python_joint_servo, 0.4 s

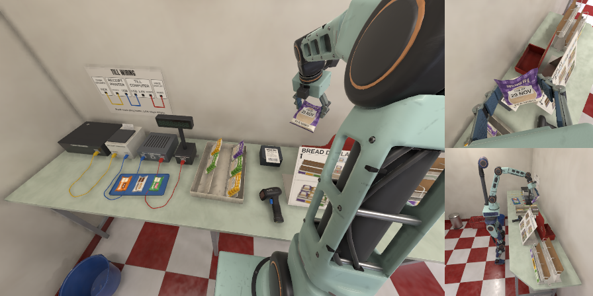R joints 0 14 -5 91 -29 53 53, 594 -154 412, 36 -44 -83, -71 -70 6, 89. Torso joints 436. Base. Camera 1 146 726, 71 8 -70, 12 -99 0
arm.servo_j([0.004, 0.243, -0.082, 1.594, -0.503, 0.932, 0.920])
arm.gripper.move(0.089)
torso.move(0.436)
base.move(0.000, 0.000, 0.000)

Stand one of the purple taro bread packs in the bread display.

arm.servo_j([0.006, 0.242, -0.082, 1.594, -0.501, 0.931, 0.917])
base.move(0.001, -0.039, 0.000)
